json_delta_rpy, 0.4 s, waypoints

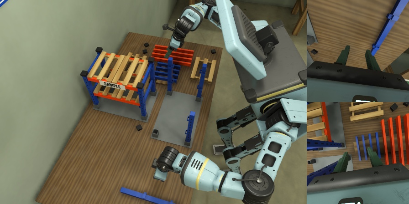R 485 -305 234, 42 -5 -91, -27 -96 -7, 54. L 582 351 134, 20 -10 -97, 35 94 -2, 46. Base. Camera 580 713 1198, 0 -58 -82, -100 5 -4

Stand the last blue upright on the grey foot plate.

{"right": {"position": {"x": 0.1, "y": -0.1, "z": 0.1}}, "left": {"position": {"x": 31.7, "y": 83.6, "z": -53.2}, "rotation": {"roll": -9.2, "pitch": -25.4, "yaw": 2.4}}, "base": {"forward": 0.0, "left": 0.1, "turn_left": 0.0}}
